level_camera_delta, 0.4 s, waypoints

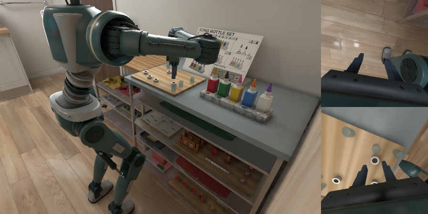R 80 371 929, -1 100 0, -19 -1 -98, 42. L -450 847 1082, 0 100 -1, 71 -1 -71, 61. Base. Camera 1309, 1 53 85, 100 -1 0

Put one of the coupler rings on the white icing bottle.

R500547498 L500500500
